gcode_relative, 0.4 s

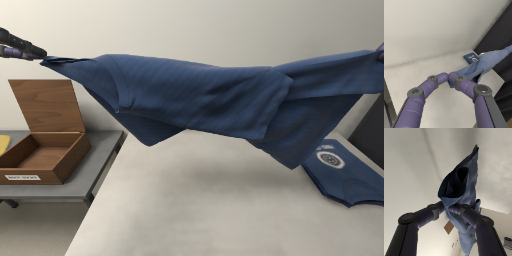R 431 -361 531, 50 40 -77, -87 25 -43, 0, tips 0 -10 144, 0 7 143. L 435 298 530, 60 -68 -43, -55 -74 40, 0, tips 0 8 148, 0 -6 147. Base. Head 0 35. Camera 108 0 590, 81 0 -58, 0 -100 0

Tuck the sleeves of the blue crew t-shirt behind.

T1 G91 G1 X-9.5 Y0.7 Z-13.6 A-0.5 B1.6 C0.5 S0.0
T2 G91 G1 X-9.6 Y1.1 Z-12.9 A0.4 B2.1 C0.0 S0.0
